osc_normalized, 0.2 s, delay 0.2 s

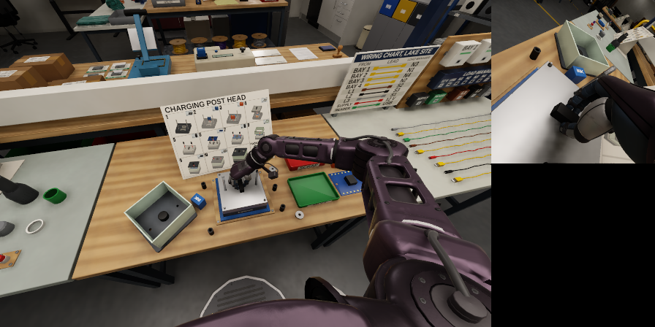R 465 -75 81, 0 1 -100, 4 100 1, 14, tips 12 25 104, 20 51 106, 6 51 105, -8 35 47, -18 35 43. Base. Head -13 52. Camera 125 -19 642, 61 -14 -78, -22 -98 0

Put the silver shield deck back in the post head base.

[0.001, 0.002, 0.110, 0.000, 0.000, 0.000, 0.14, 0.001, -0.004, -0.001, 0.000, 0.000, 0.000, 0.000, 0.000, 0.000, 0.000, -0.007, 0.025, 0.000, -0.006, 0.013, 0.000, 0.000, 0.000, 0.000, 0.000]
